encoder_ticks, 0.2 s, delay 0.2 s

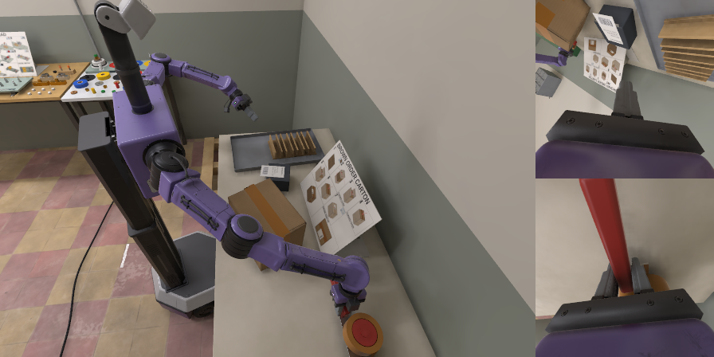R joints 69 68 86 43 71 78 -121, 452 -708 47, -4 -16 -99, 97 -25 0, 26. L joints 99 75 69 116 -38 -34 -26, 511 163 248, 36 -78 -51, 76 56 -32, 0. Torso joints 809. Base. Camera 102 -857 961, 30 63 -72, 91 -42 1
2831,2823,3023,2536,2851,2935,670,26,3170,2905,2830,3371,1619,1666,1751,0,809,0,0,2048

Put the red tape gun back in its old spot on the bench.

2785,2778,3025,2477,2886,2885,677,0,3169,2906,2831,3371,1621,1665,1748,0,809,0,0,2048
